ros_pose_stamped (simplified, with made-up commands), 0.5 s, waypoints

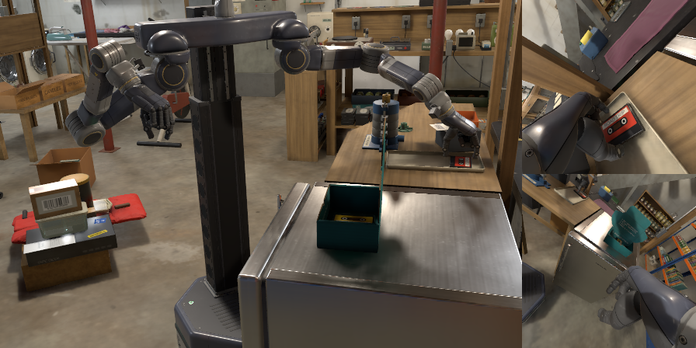R 298 -319 1056, -1 0 -100, 71 71 -1, 19, tips 15 23 125, 15 70 125, 6 44 74, -10 40 66, -21 40 59. L 504 566 890, -10 9 -99, -70 -71 0, 46, tips 15 -5 125, 15 -88 126, 6 -43 74, -10 -40 66, -22 -39 60. Base. Camera 1619 -640 1438, -85 39 -36, 44 90 -5
right_pose: {position: {x: 0.2978, y: -0.3189, z: 1.0559}, orientation: {x: -0.383, y: -0.924, z: 0.002, w: 0.007}}
right_gripper: {position: 0.0188}
right_thumb: {thumb_x: 0.0151, thumb_y: 0.0234, thumb_z: 0.1245}
right_index: {index_x: 0.0153, index_y: 0.0705, index_z: 0.1250}
right_middle: {middle_x: 0.0064, middle_y: 0.0439, middle_z: 0.0744}
right_ring: {ring_x: -0.0101, ring_y: 0.0403, ring_z: 0.0656}
right_little: {little_x: -0.0214, little_y: 0.0396, little_z: 0.0592}
left_pose: {position: {x: 0.5044, y: 0.5662, z: 0.8904}, orientation: {x: -0.922, y: 0.380, z: 0.065, w: 0.025}}
left_gripper: {position: 0.0456}
left_thumb: {thumb_x: 0.0149, thumb_y: -0.0050, thumb_z: 0.1245}
left_index: {index_x: 0.0149, index_y: -0.0880, index_z: 0.1258}
left_middle: {middle_x: 0.0063, middle_y: -0.0433, middle_z: 0.0738}
left_ring: {ring_x: -0.0101, ring_y: -0.0400, ring_z: 0.0658}
left_little: {little_x: -0.0217, little_y: -0.0387, little_z: 0.0600}
base: {forward: 0.0000, left: 0.0000, turn_left: 0.000}

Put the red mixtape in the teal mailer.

right_pose: {position: {x: 0.2982, y: -0.3188, z: 1.0557}, orientation: {x: -0.383, y: -0.924, z: 0.002, w: 0.007}}
right_gripper: {position: 0.0185}
right_thumb: {thumb_x: 0.0153, thumb_y: 0.0234, thumb_z: 0.1245}
right_index: {index_x: 0.0153, index_y: 0.0704, index_z: 0.1250}
right_middle: {middle_x: 0.0064, middle_y: 0.0440, middle_z: 0.0746}
right_ring: {ring_x: -0.0101, ring_y: 0.0402, ring_z: 0.0653}
right_little: {little_x: -0.0210, little_y: 0.0396, little_z: 0.0592}
left_pose: {position: {x: 0.5033, y: 0.5672, z: 0.8900}, orientation: {x: -0.922, y: 0.380, z: 0.065, w: 0.025}}
left_thumb: {thumb_x: 0.0148, thumb_y: -0.0050, thumb_z: 0.1245}
left_index: {index_x: 0.0150, index_y: -0.0889, index_z: 0.1250}
left_middle: {middle_x: 0.0063, middle_y: -0.0430, middle_z: 0.0733}
left_ring: {ring_x: -0.0101, ring_y: -0.0403, ring_z: 0.0649}
left_little: {little_x: -0.0214, little_y: -0.0386, little_z: 0.0600}
base: {forward: 0.0000, left: -0.0001, turn_left: 0.000}
